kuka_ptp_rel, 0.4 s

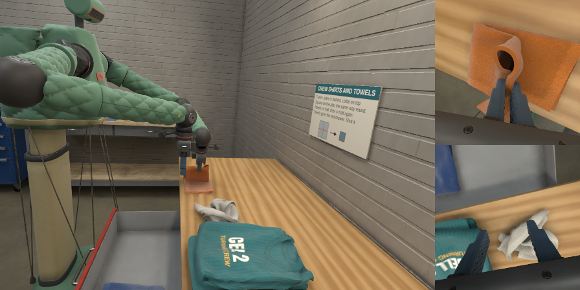R joints 46 81 -63 122 76 -79 40, 570 -488 1037, -1 0 -100, 0 100 0, 55. L joints 66 8 -94 88 63 -104 82, 668 -126 914, -1 38 -92, 0 -92 -38, 9. Torso joints 872. Base. Camera 541 -1461 1387, 16 96 -24, 99 -14 7

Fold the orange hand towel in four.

R: PTP_REL {A1 0.02, A2 -0.02, A3 0.01, A4 0.03, A5 -0.01, A6 -0.05, A7 0.05}
L: PTP_REL {A1 0.00, A2 -0.24, A3 -0.15, A4 -0.16, A5 -0.24, A6 -0.12, A7 0.18}
L: GRIP(4.9)
